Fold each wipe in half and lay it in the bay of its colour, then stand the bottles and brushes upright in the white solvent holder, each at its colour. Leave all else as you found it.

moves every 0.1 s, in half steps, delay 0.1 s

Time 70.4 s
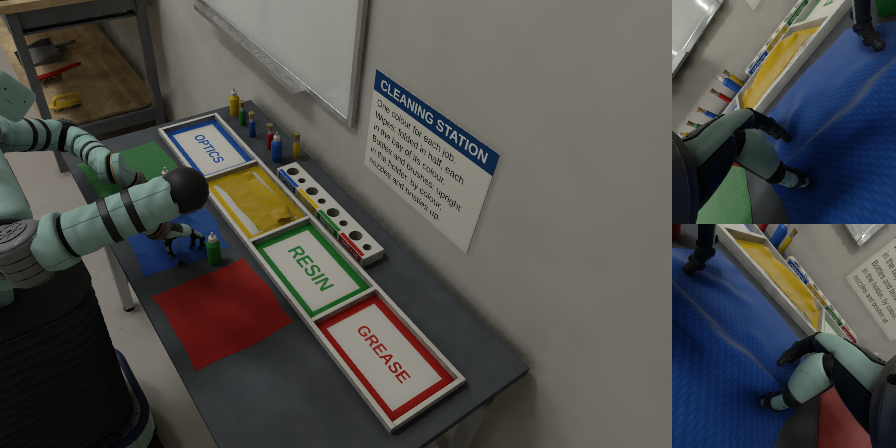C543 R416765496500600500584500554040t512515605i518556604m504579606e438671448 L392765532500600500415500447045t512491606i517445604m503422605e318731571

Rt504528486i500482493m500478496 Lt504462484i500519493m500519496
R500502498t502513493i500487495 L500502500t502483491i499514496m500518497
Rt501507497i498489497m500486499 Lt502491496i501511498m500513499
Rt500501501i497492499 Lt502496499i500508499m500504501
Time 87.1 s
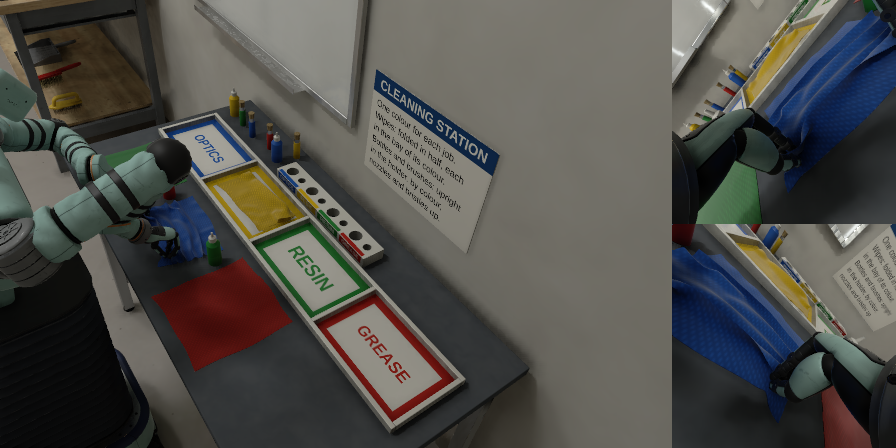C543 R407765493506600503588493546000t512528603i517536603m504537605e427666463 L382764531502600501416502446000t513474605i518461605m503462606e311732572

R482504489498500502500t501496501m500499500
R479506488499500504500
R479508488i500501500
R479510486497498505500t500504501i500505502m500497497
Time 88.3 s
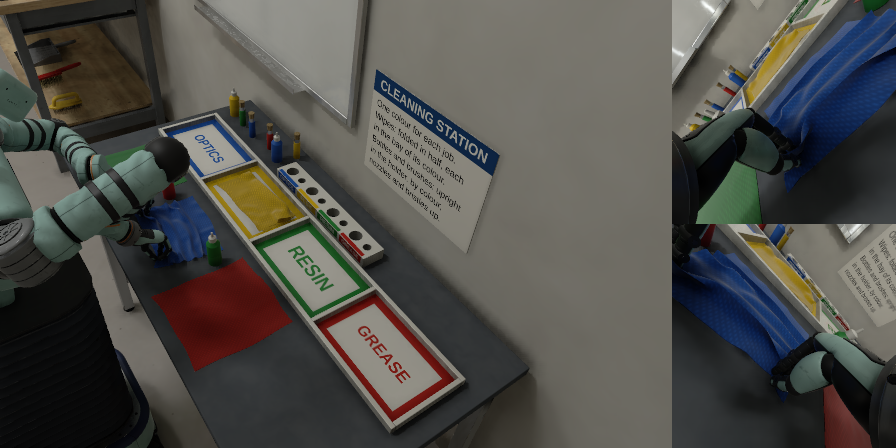C543 R400765489502600501588498547000t513533604i518546606m504543602e425666465 L382764531502600501416502446000t513474605i518461605m503462606e311732572

Rm500503502
R498504498500500500500
R500504498t500496501i500501501m500503501
R500500498t501488501i500506502m500510501
R500494498t501480500i500511502m500518501
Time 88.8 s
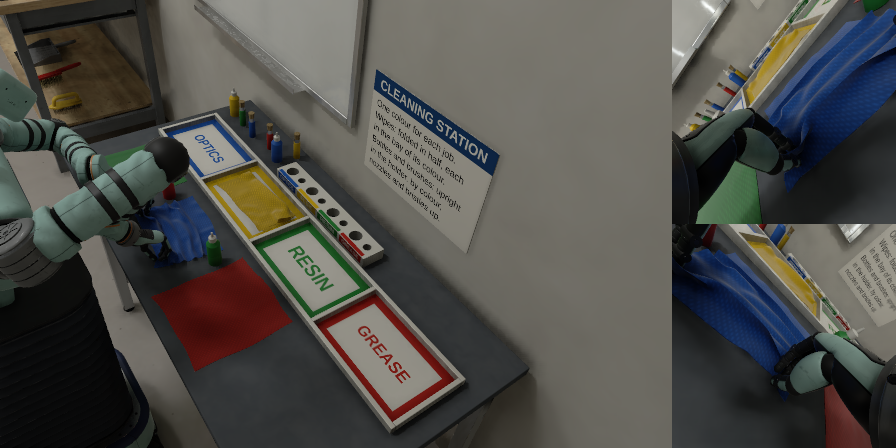C543 R400765489502600501588498547002t512533604i518549604m504546604e425667465 L382764531502600501416502446000t513474605i518461605m503462606e311732572

R500486498t501473499i500517501m500523500
R498476498t500484499i500513500m500516499
R498474500504502499500t499496500i500506500m500504500
R501476504507504496500m500498501
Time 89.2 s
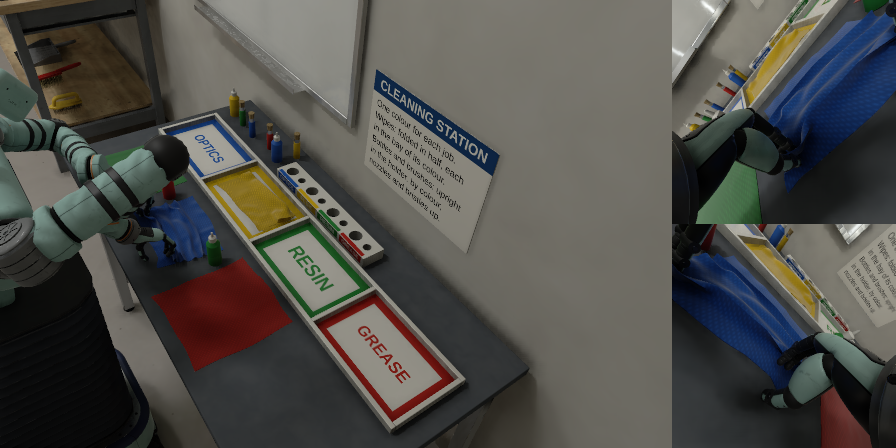C543 R400762489502600501588498547044t514510604i518565606m504568605e425664464 L382764531502600501416502446000t513474605i518461605m503462606e311732572

R499480504507504496500t500503501i500499500m500496501
R499486504507502496500t500502500
R499490506509504496500
R499492506509504496500
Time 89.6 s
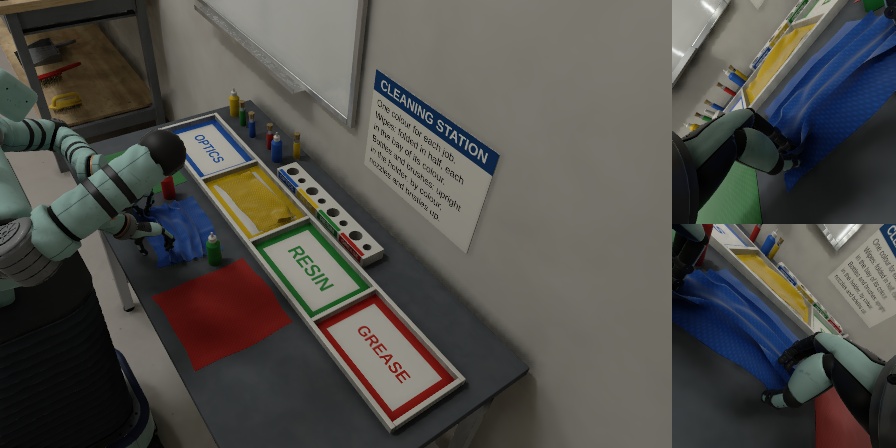C543 R400758490504600507589493545041t513512605i518566606m504566606e424662464 L382764531502600501416502446000t513474605i518461605m503462606e311732572

R501494504509504496500
R501496504507502496500e482496514
R500498502505502497500e479490516
R498498500505502497500e482492512
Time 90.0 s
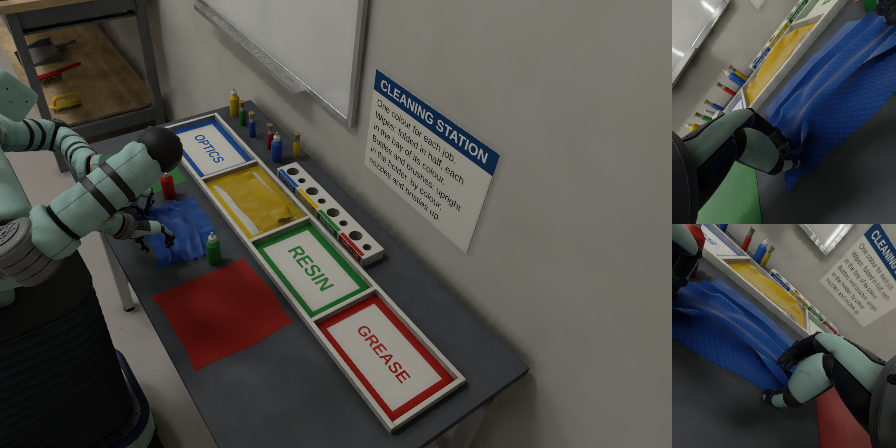C543 R400757492507599513590488542040t513513604i518565605m504565606e421661467 L382764531502600501416502446000t513474605i518461605m503462606e311732572

R498498500e491498506
hold
hold
hold
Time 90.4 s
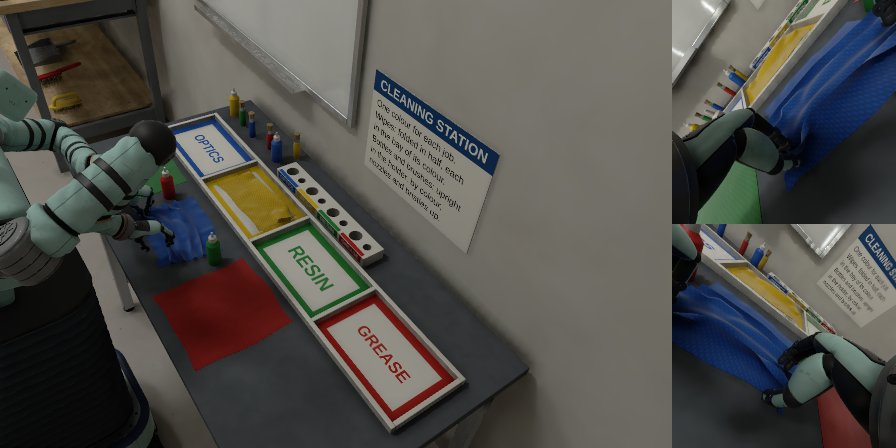C543 R400757492509598515590486541040t513513604i518565605m504565606e419660468 L382764531502600501416502446000t513474605i518461605m503462606e311732572

hold
R502498500498500502500
R505498503496500503500
R507498505497500505500
R509498506495500505500
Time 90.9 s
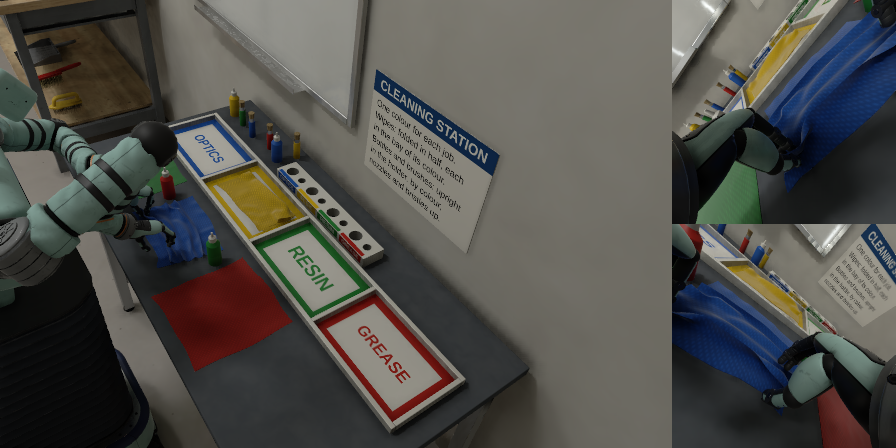C543 R401757493507599514590487541040t513513604i518565605m504565606e420660467 L382764531502600501416502446000t513474605i518461605m503462606e311732572

R514498507493500505500
R514500509493498507500
R514502509493498507500
R516504507495500505500
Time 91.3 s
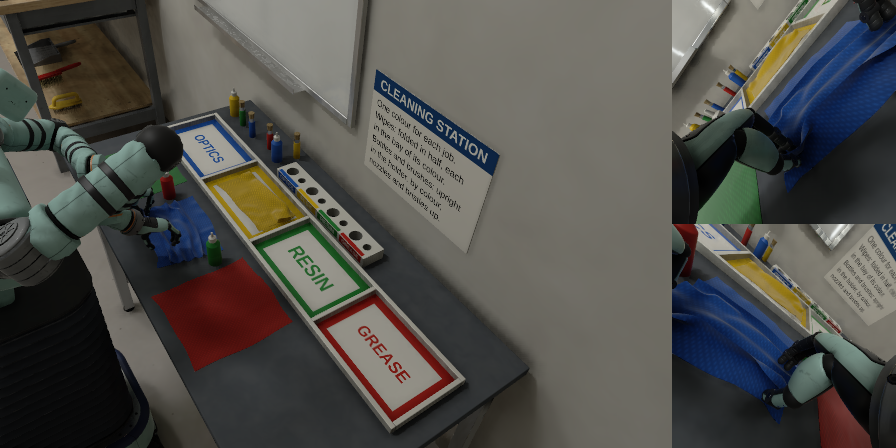C543 R404758495502600509591494542040t513513604i518565605m504565606e424659463 L382764531502600501416502446000t513474605i518461605m503462606e311732572

R513510506496500503500
R511516504496500503500
R506518501
R502516500
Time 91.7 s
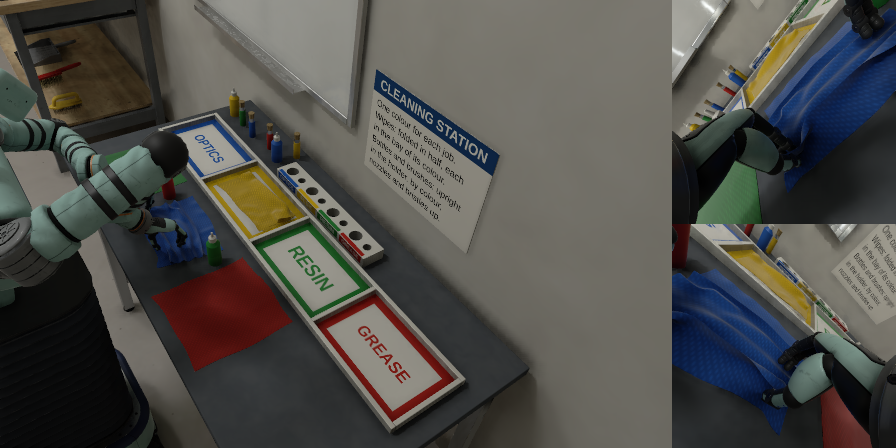C543 R407761496499600505591498542040t513513604i518565605m504565606e427661461 L382764531502600501416502446000t513474605i518461605m503462606e311732572

R500514498
R500510498
R498508498
R498506498
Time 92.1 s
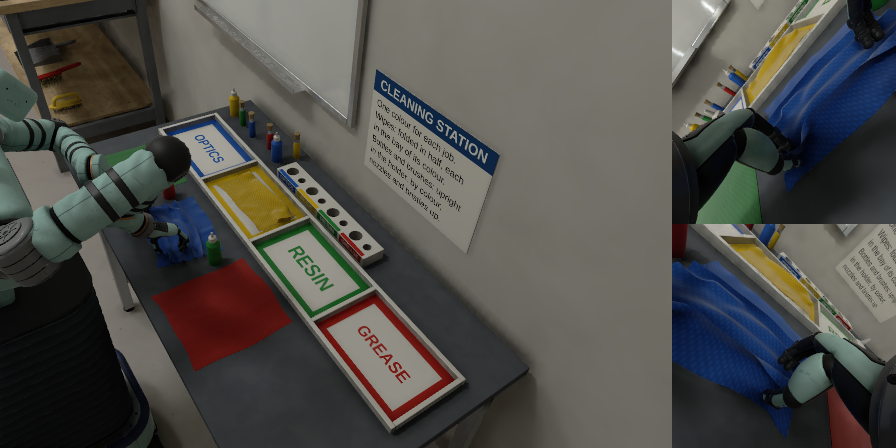C543 R407764496499600505591499542040t513513604i518565605m504565606e427664462 L382764531502600501416502446000t513474605i518461605m503462606e311732572

hold
hold
Rt500504500i500495500m500495500
hold
Ri500495500m500495500
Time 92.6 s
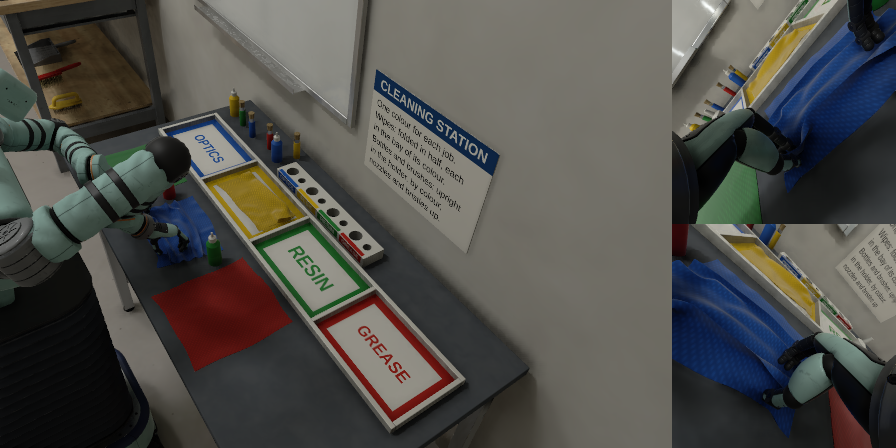C543 R407765496499600505591498542039t512513604i518564606m504565605e427664462 L382764531502600501416502446000t513474605i518461605m503462606e311732572

Rt500505500i500494500m500499500
Ri500494500
Ri500494500
Rt500505500i500494500
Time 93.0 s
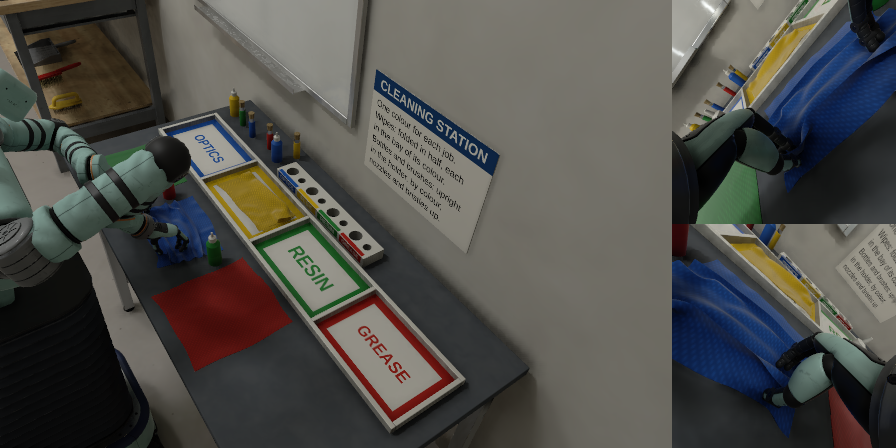C543 R407765496499600505591498542034t512514605i518557606m503565606e427664462 L382764531502600501416502446000t513474605i518461605m503462606e311732572

Rt500506500i500494500
Ri500494500
Rt501509498i500495498m500496499
Rt502525493i499486494m500490498
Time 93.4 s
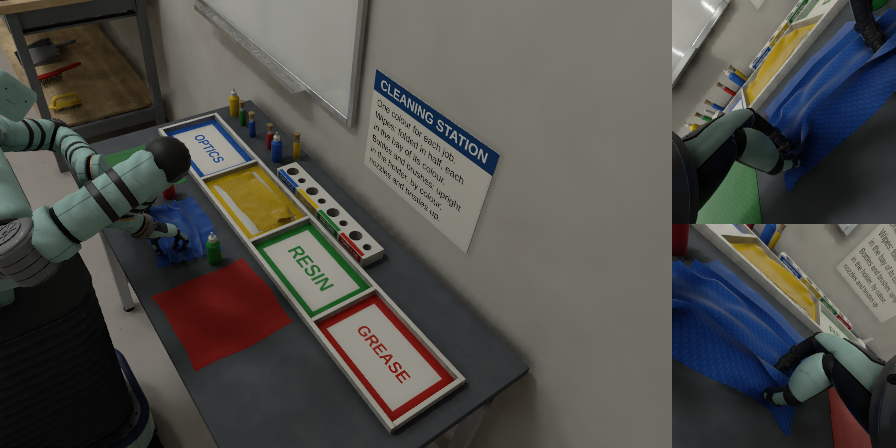C543 R407765496499600505591499542030t512515605i518550606m503565606e427664462 L382764531502600501416502446000t513474605i518461605m503462606e311732572

R502502500t504538485i499479489m500485496
Rt504534484i499481489m500486496
Rt504528486i499482490m500490497
Rt505528485i499480489m500494498
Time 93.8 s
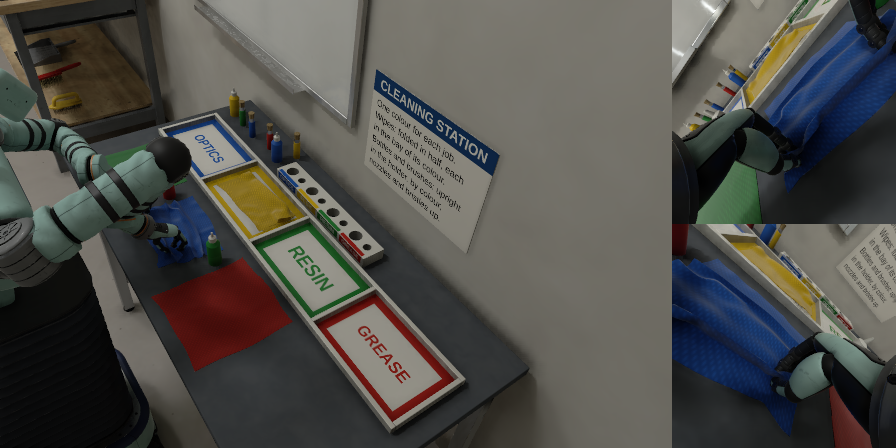C543 R407765496499600505591499542003t512531602i517542602m503552602e427665462 L382764531502600501416502446000t513474605i518461605m503462606e311732572

Rt505528485i498479489m500496499
Rt507528484i498477488m501496499
Rt507528484i497476487m501495499
Ri497476487m500494499
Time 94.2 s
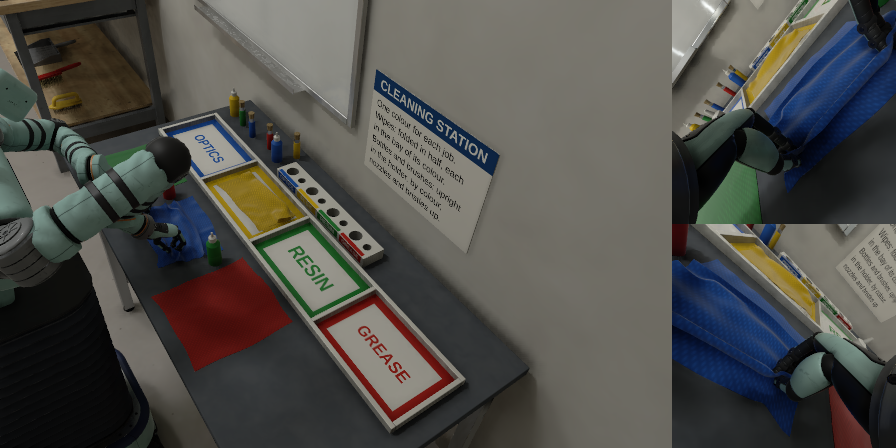C543 R407765496499600506591498542000t509534601i518541604m503548601e427664462 L382764531502600501416502446000t513474605i518461605m503462606e311732572

Rt508529483i497476486m500493498
Rt508528485i497477487m500494498
R500500498t507525488i497481489m500495499 L500498498
R500492498t507522491i497483491m500496499 L500492498
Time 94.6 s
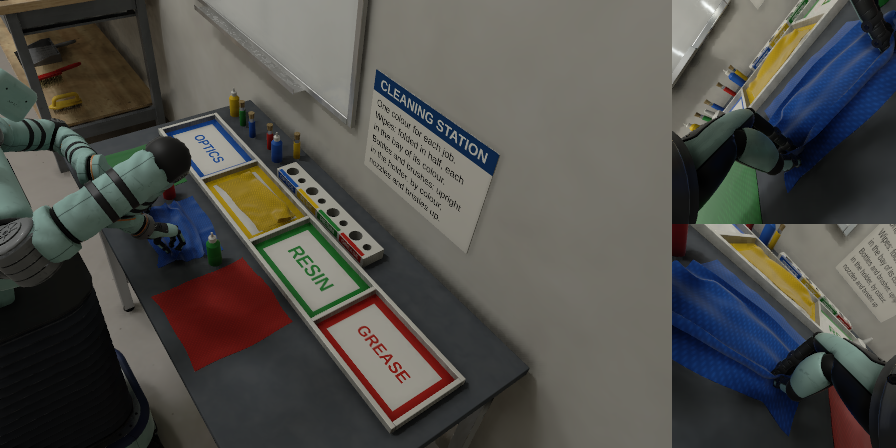C543 R407765496499600506591498542000t509533602i518539604m504547602e427664462 L382764531502600501416502446000t513474605i518461605m503462606e311732572

R500484498t506517495i498487494m500497500 L500484498
R498478498t505512497i498490495m500498500 L500478498
R498474498t505509498i499493497m500499500 L500474498
R500470500t505507499i499495498m500499500 L500470498
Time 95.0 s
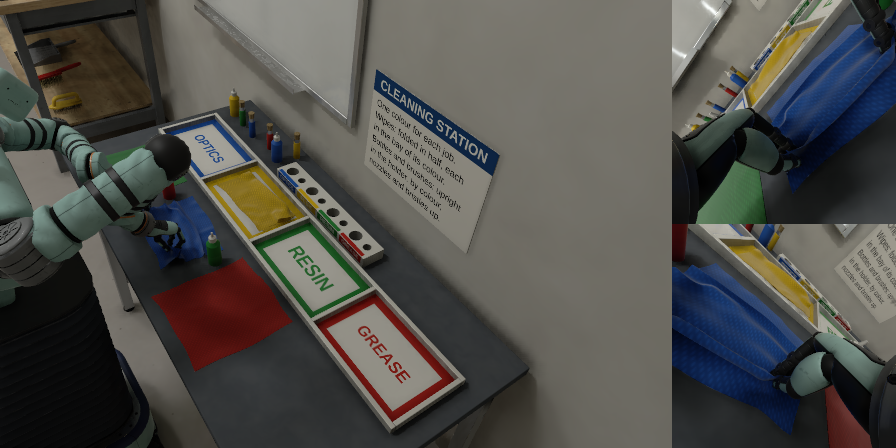C543 R407762497499600505591499542000t509532603i518538604m503548604e427662461 L382762531502600501416502446000t513474605i518461605m503462606e312731572

R502468502t505505499i499497499 L502470500
R504466501t504504499m500501500 L504468499
R506464501500498500500t504502500i499497499 L504464501
R507462503500496500500 L507462503
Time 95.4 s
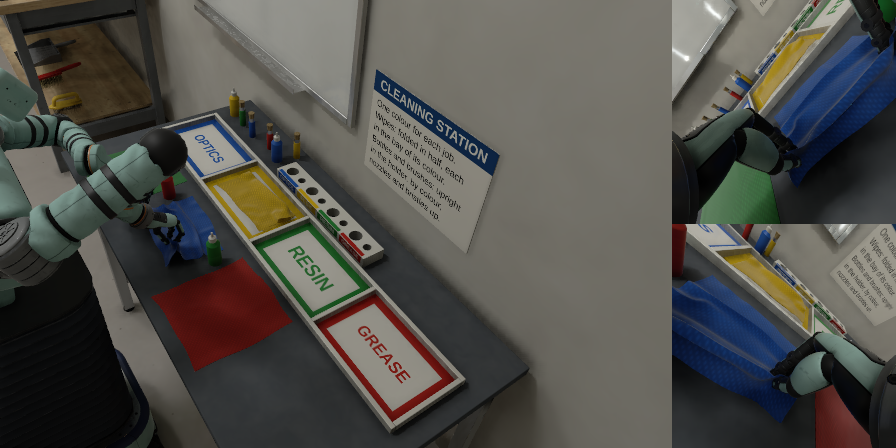C543 R408755497499600505591498542000t509532604i519539604m503548605e427656458 L382756531502600501416502446000t513474605i518461605m503462606e314728573

R509460504500494500500t504501500i499498499 L511460504500498502500
R511460506500492500500 L513458506
R516458509500492500500 L516456507500498500500
R518456511500492502500 L518454509498498500500
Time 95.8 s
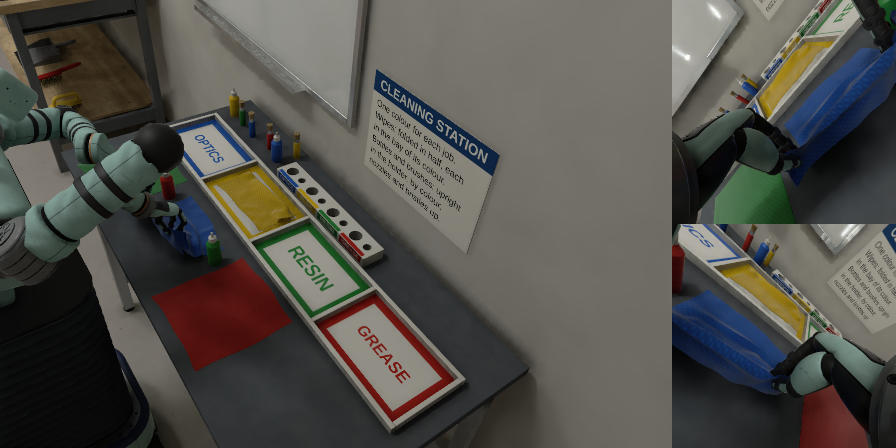C543 R410747498499600505589499546000t509531604i518538604m503549605e427650451 L385747533501600501416501445000t513474605i518461605m503462606e319722576

R521454512500492502500t504502500 L520452510498498502500
R523452512500492500500 L521452512500498502500
R523450512500492500500 L523450514500498500500
R523448514500494500500 L523448514500498500500
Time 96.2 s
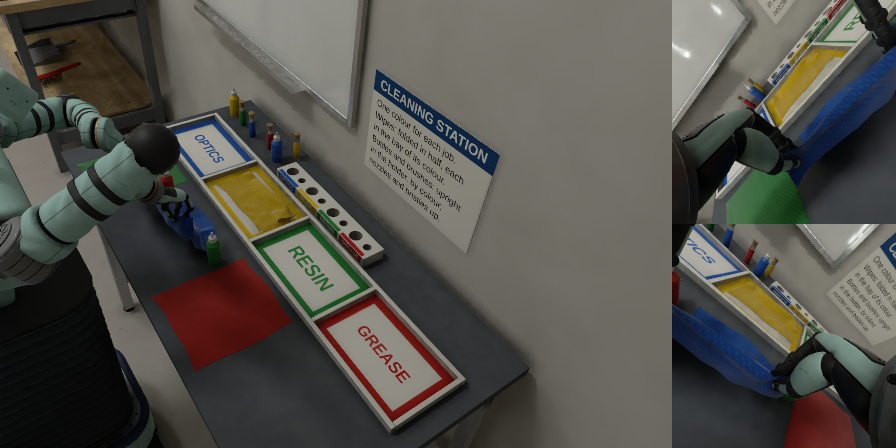C543 R415737501498600505586500551001t509530604i518538604m503549605e428644442 L389738535500600500417500444000t513474605i518461605m503462606e323713577

R525446515500496500500 L523446514e520470500
R527444515t504502500 L525442513e520472500
R527444515 L527442515e520470498
R525444515 L527442515e520470498
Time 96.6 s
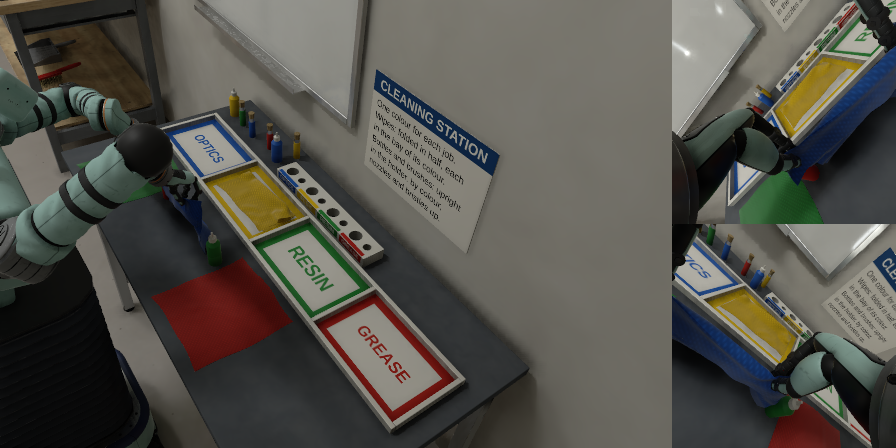C543 R421726505497600505584500554001t509530604i518538604m503549605e427639434 L395726539500600500418500443000t513474605i518461605m503462606e328705578

R527444515 L525444515e520472496
R527444515 L527444515e519474494
R528444517 L527444515e521474492
R530446516 L527446515e523476491
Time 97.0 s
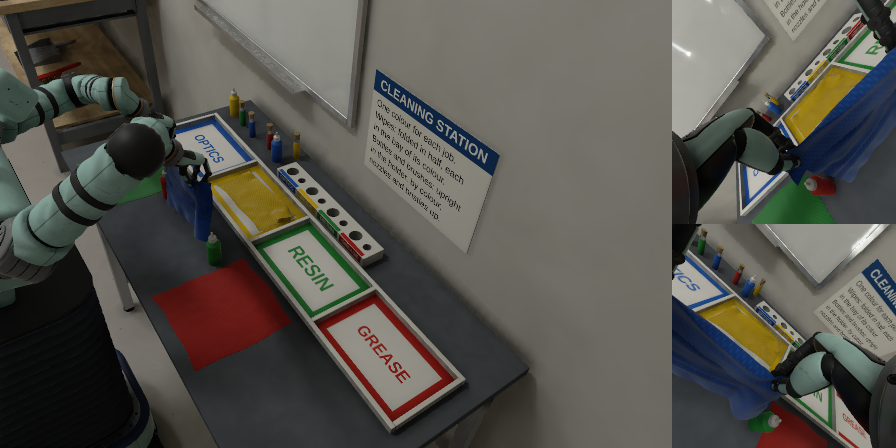C543 R427714509497600505584500554001t509529605i518538604m503549605e425635429 L401714543499600500418500443000t513474605i518461605m503462606e332697578

R529448515 L530446516e523478491
R529450515 L529450515e522480489
R527452515 L525454513e522484487
R523458512 L523458514
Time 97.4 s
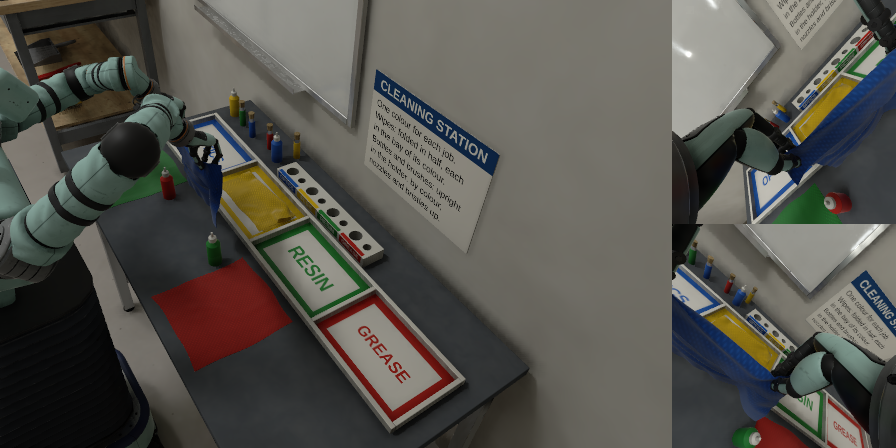C543 R434703513497600505584500554001t509529605i518538604m503549605e424634427 L408703547499600500418499443000t513474605i518461605m503462606e337691576

R520462510 L521462512
R518466511 L518466509
R516470509 L516470507
R516476507 L514476507
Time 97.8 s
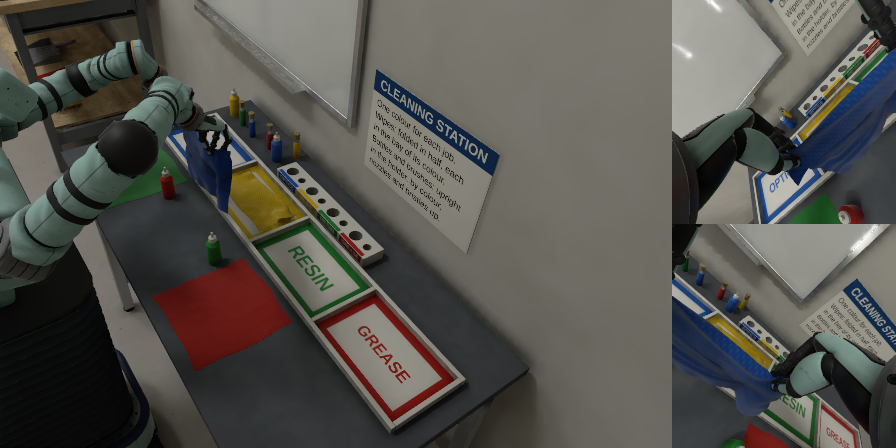C543 R439695516497600505584500554001t509529605i518538604m503549605e424633427 L414695550499600500418499443000t513474605i518461605m503462606e340687573

R511480506 L511480506
R509484504 L509482504
R507486503 L507484503
hold
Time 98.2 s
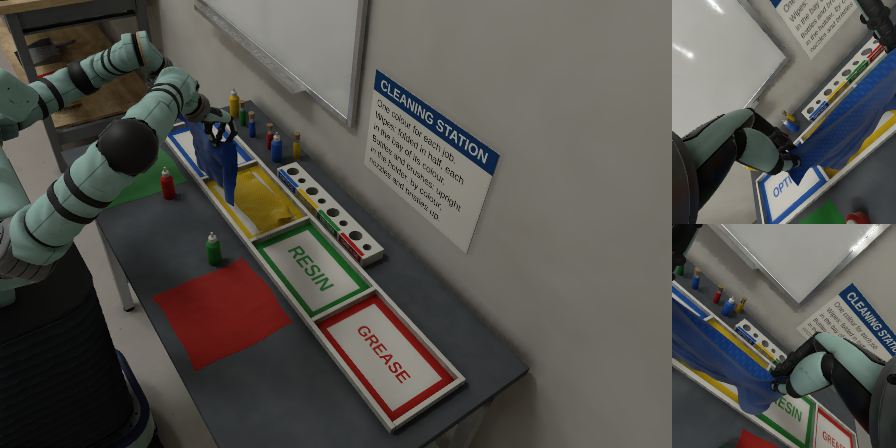C543 R442691517497600505584500554001t509529605i518537604m503549605e423633428 L417691552500600500418500443000t513474605i518461605m503462606e343684572

hold
hold
R498496498
hold
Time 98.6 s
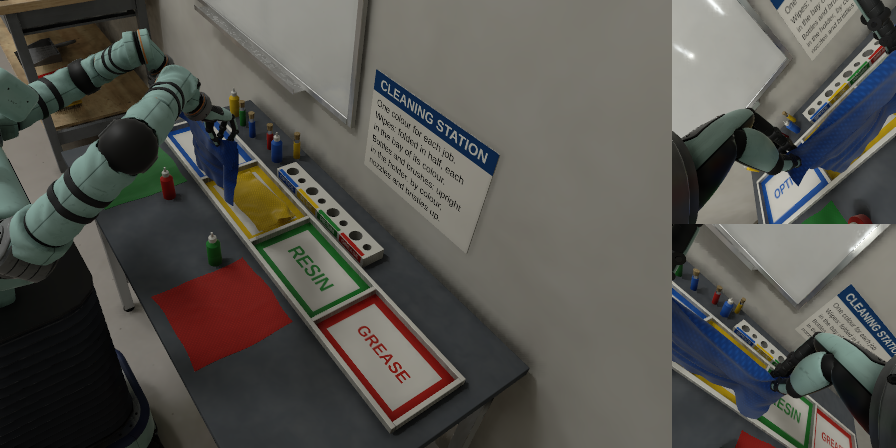C543 R443690518497600505584500554001t509529605i518537604m503549605e423633428 L417690552500600500418500443000t513474605i518461605m503462606e343684572

hold
hold
hold
hold
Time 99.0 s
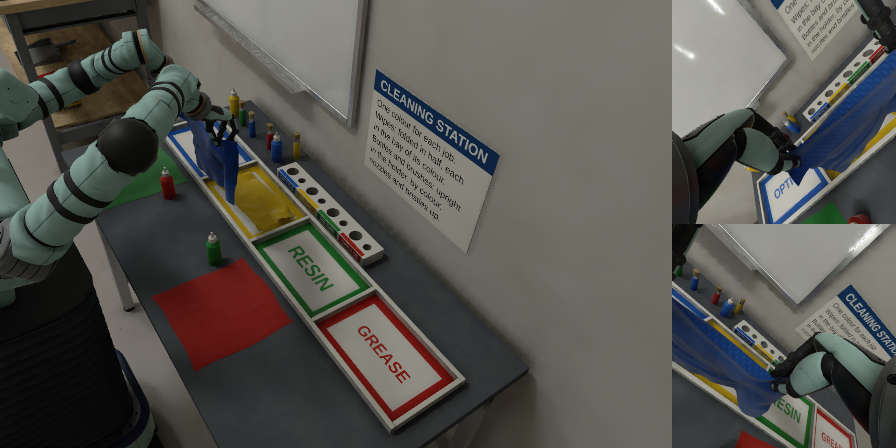C543 R443690518497600505584500554001t509529605i518537604m503549605e423633428 L417690552500600500418500443000t513474605i518461605m503462606e343684572

hold
hold
B500502500
B500509500
B501520500
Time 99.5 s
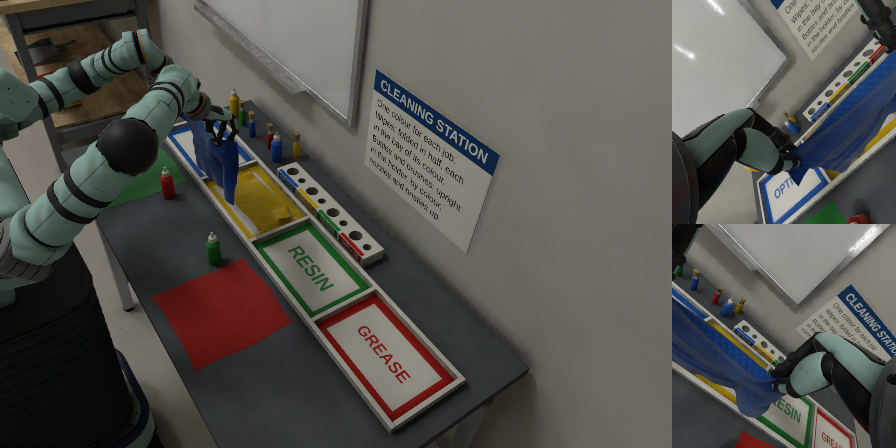C543 R443690518497600505584500554001t509529605i518537604m503549605e423633428 L417690552500600500418500443000t513474605i518461605m503462606e343684572

B501532500
B501542500
B501550500
B501557501
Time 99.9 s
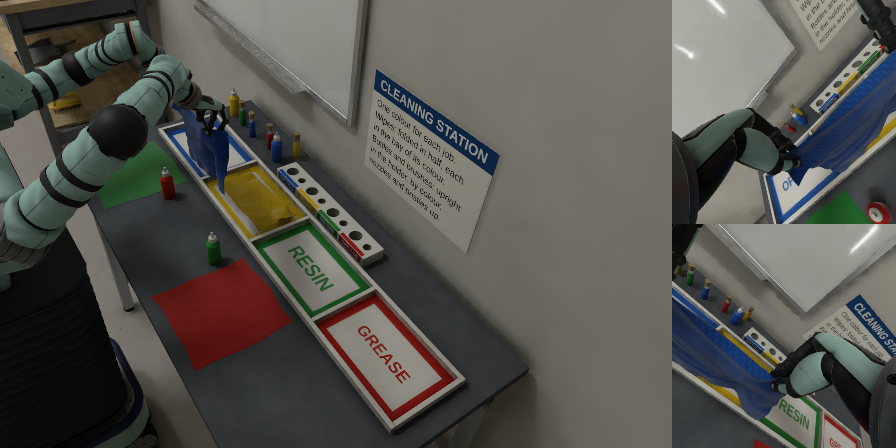C543 R433690531497600505584500554001t509529605i518537604m503549605e415633440 L408690565500600500418500443000t513474605i518461605m503462606e335684583

B501561501
B502564500
B502565500
B502563500
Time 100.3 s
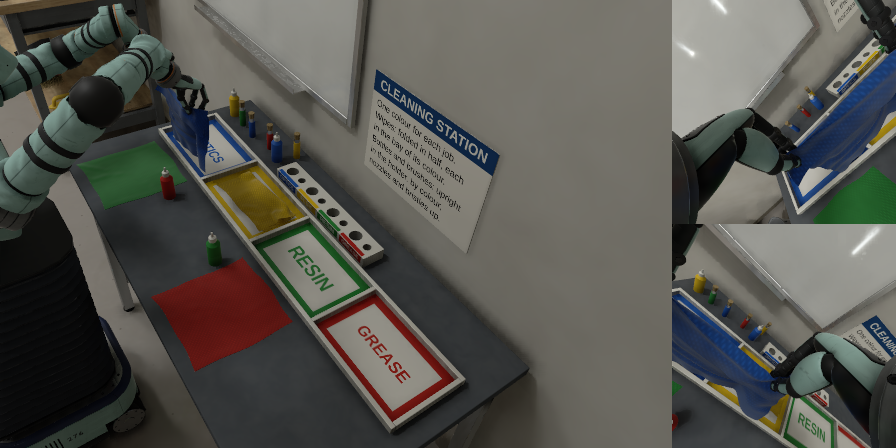C543 R417690553497600505584500554001t509529605i518537604m503549605e400633461 L392690587500600500418500443000t513474605i518461605m503462606e319684604

B501559501
B501553501
R500496492500500500500 B501546500
B501537500
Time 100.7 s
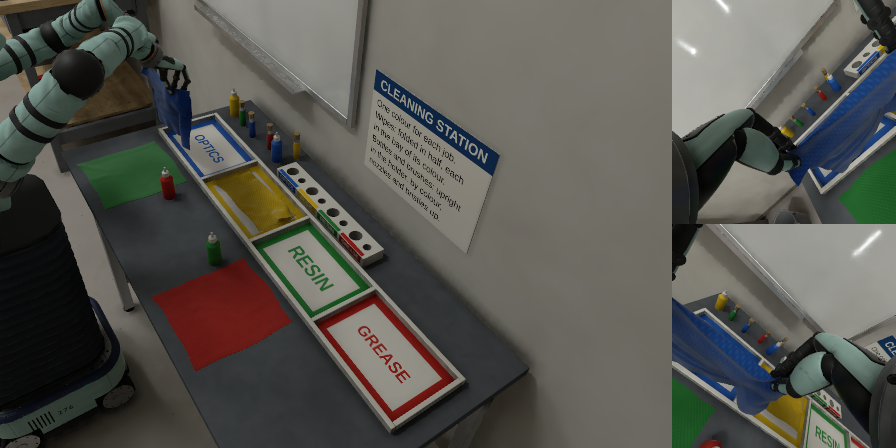C543 R401690575497600504584500555001t509529605i518537604m503549605e384633482 L376690609500600500418500443000t513474605i518461605m503462606e304684625

B501527500
B501515500
hold
hold
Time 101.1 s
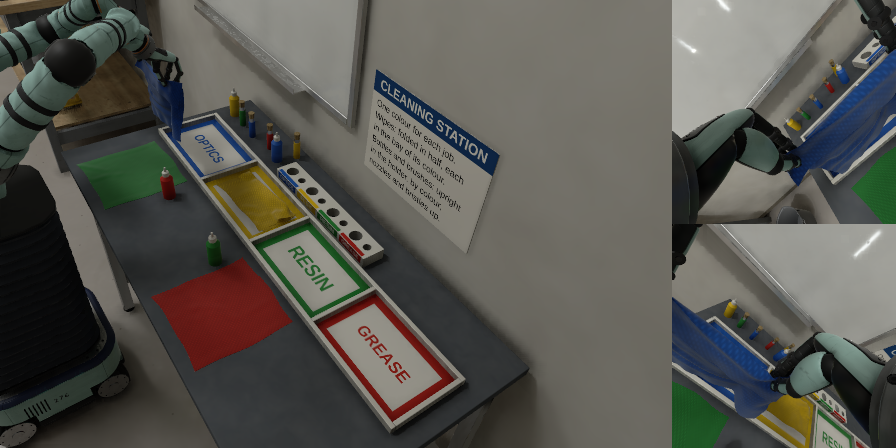C543 R396690583497600504584500555001t509529605i518537604m503549605e377633492 L370690617500600500418500443000t513474605i518461605m503462606e297684635

hold
hold
hold
hold
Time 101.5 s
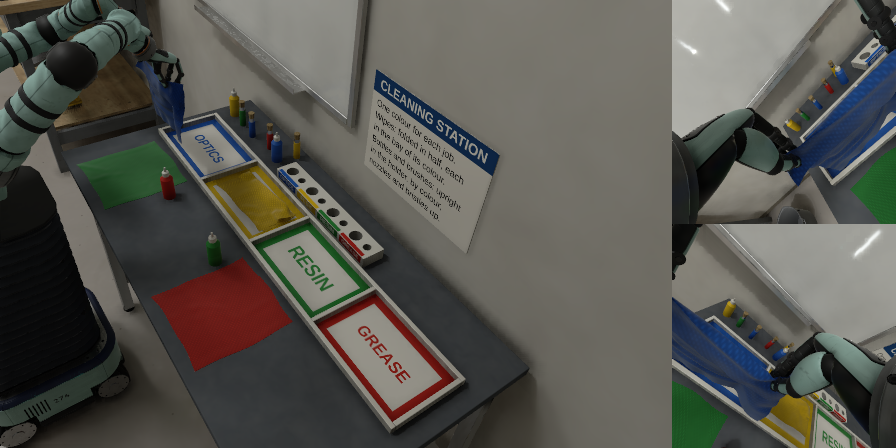C543 R396690581497600505584500555001t509529605i518537604m503549605e377633492 L371690616500600500418500443000t513474605i518461605m503462606e296684635

hold
hold
hold
hold
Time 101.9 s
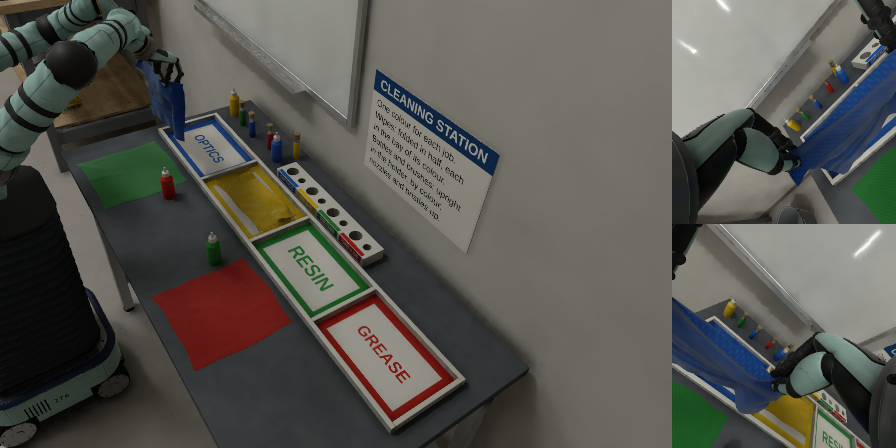C543 R396690582497600505584500555001t509529605i518537604m503549605e377633492 L371690616500600500418500443000t513474605i518461605m503462606e296684635

hold
hold
hold
hold
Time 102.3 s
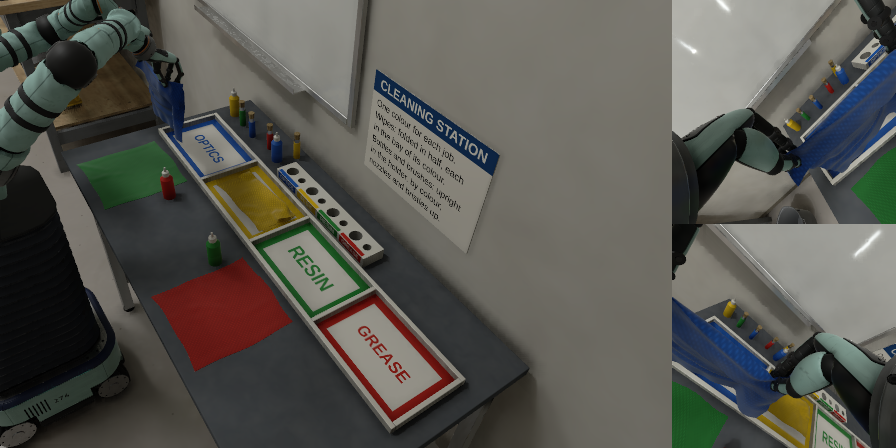C543 R396690582497600505584500555001t509529605i518537604m503549605e377633492 L371690616500600500418500443000t513474605i518461605m503462606e297684635

hold
hold
hold
hold
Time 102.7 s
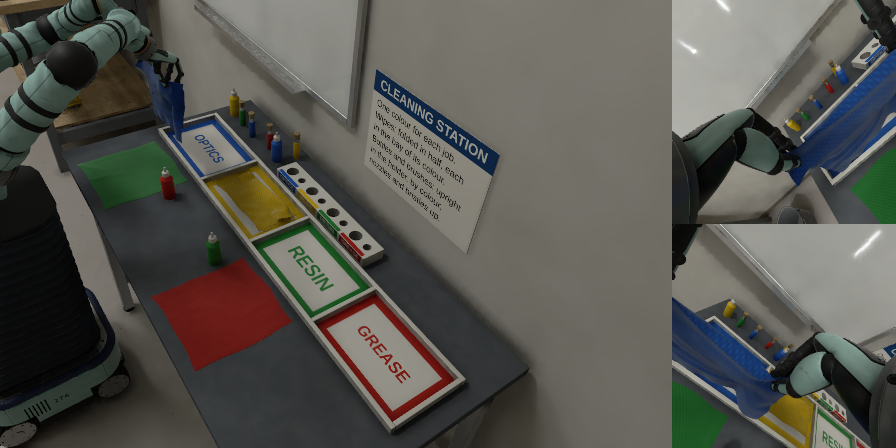C543 R396690582497600505584500555001t509529605i518537604m503549605e377633492 L371690616500600500418500443000t513474605i518461605m503462606e297684635

R497504496 L498502498
R497510495 L497506496
R497516495500498500500 L499510494
R497518495 L499514494
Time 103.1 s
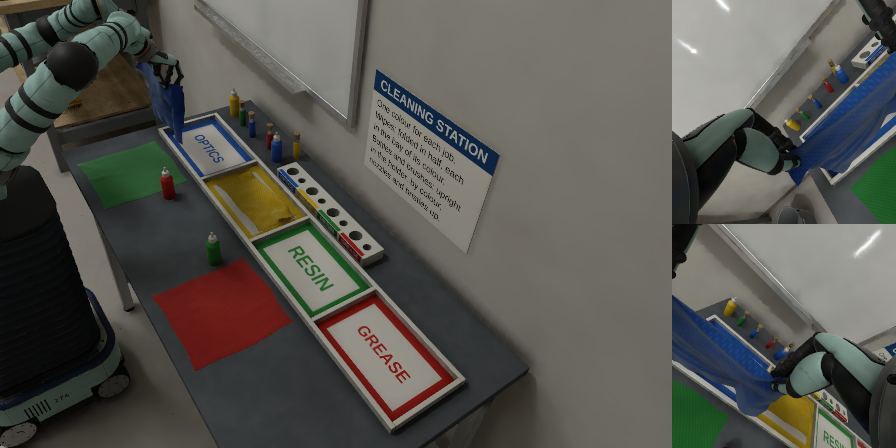C543 R396692581497600505584500555001t509529605i518537604m503549605e377633492 L371691616500600500418500443000t513474605i518461605m503462606e296685636

R496522493500498500500 L499516494
R496528493 L499520494
R499532494500498500500 L499524494
R499536494500496500500 L499528494
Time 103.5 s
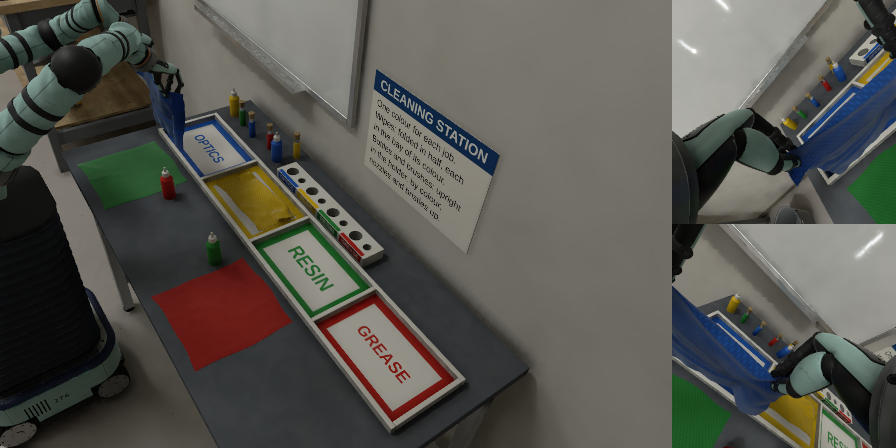C543 R396698580497600504583500556001t509529605i518537604m503549605e379635492 L371696615500600500418500443000t513474605i518461605m503462606e296688636

R499538494 L499530496500498500500
R499540494 L499532496e502534498
R497540496 L499534496
R500540498 L500534498
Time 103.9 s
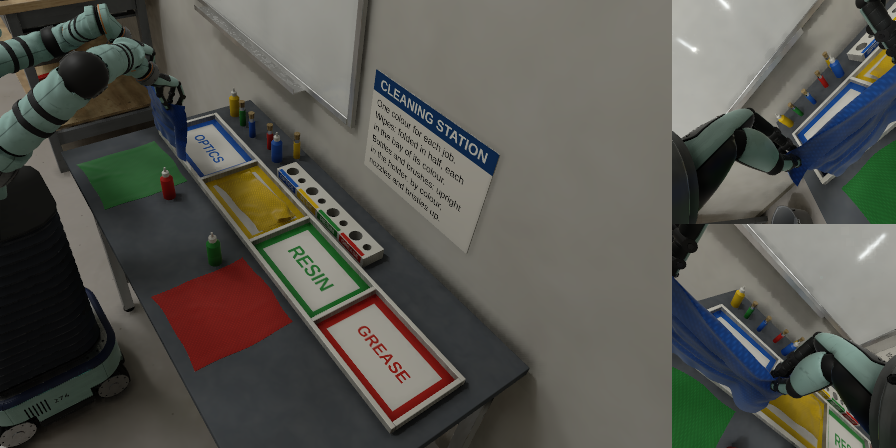C543 R396707579497600504582500557001t509529605i518537604m503549605e382638492 L371704614500600500418500442000t513474605i518461605m503462606e296693636

R502538502 L502536502
R507538505 L505536505
R512536510 L512534510
R519532513 L517530513
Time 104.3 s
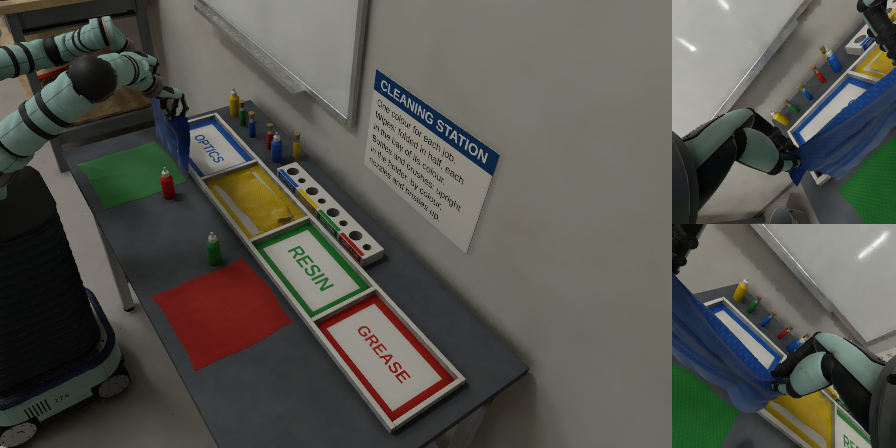C543 R397717580497600504582500557001t509529605i518537604m503549605e384642495 L373713615500600500418500442000t513474605i518461605m503462606e295700636

R524526518 L524524518
R527518521 L529518521
R531512520 L529516521e515522485
R531512522 L529514521e515520483
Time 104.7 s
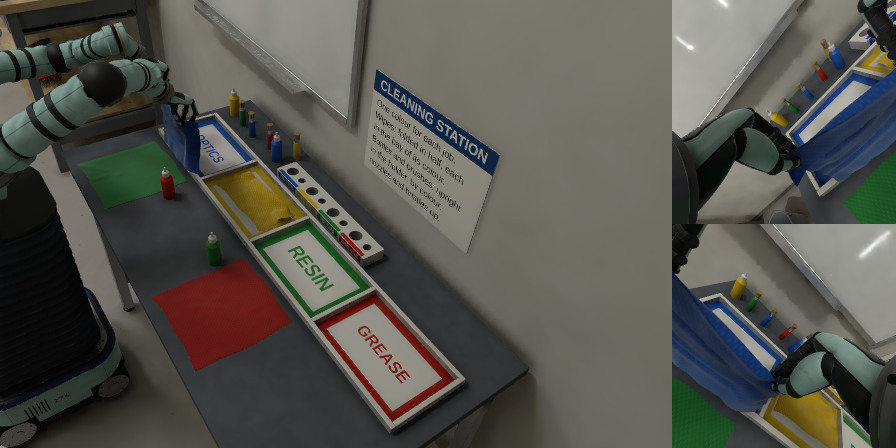C543 R403723585497600504582500557001t509529605i518537604m503549605e386647500 L379718620499600500418500442000t513474605i518461605m503462606e297705634

R529514523 L529516523
R527518521 L527516521502500498500
R528520519504500497500 L526518519
R528518519 L529520521501500496500
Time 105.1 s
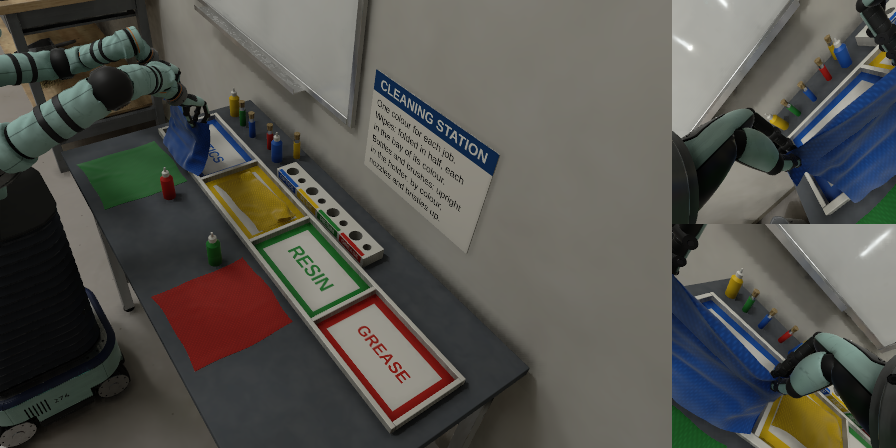C543 R410727590497600504582500557001t509529605i518537604m503549605e387652505 L386723625500600500418500442000t513474605i518461605m503462606e300708631

R526520519504500497500 L529520521503500495500
R526520519503500495500 L526520519
R526520519 L524520520503500495500
R524520520502500498500 L526520519
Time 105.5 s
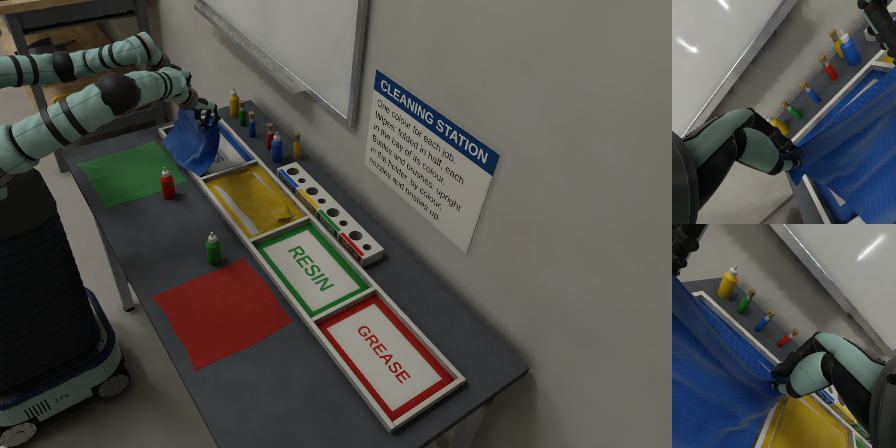C543 R417732595499600506582497557001t509529605i518537604m503549605e389658509 L392728630502600501418502442000t513474605i518461605m503462606e302709628

R524520518502500498500 L524520520
R524518518503500495500 L524518518502500498500
R522518516 L522518516503500495500
R519516515 L519518515
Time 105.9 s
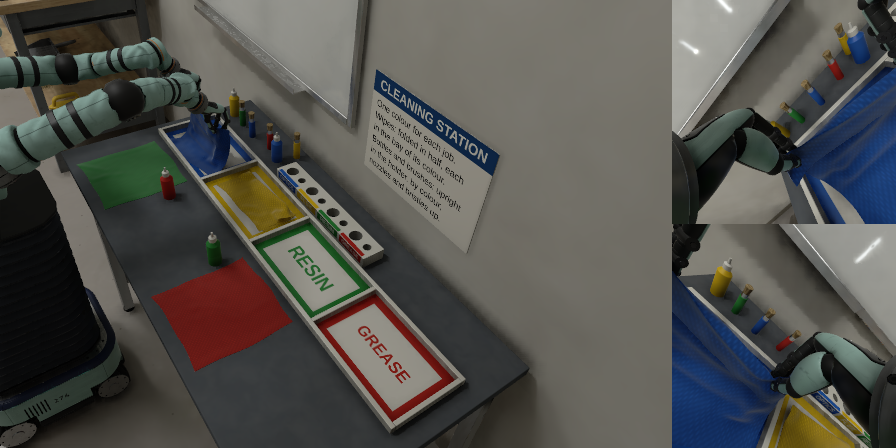C543 R423737600501600507582495557001t509529605i518537604m503549605e389664514 L398733634503600502418504442000t513474605i518461605m503462606e305709625

R517514513502500498500 L517516513
R514512509 L515512511502500498500
R514510507502500498500 L514510509
R512510508 L512510508502500498500
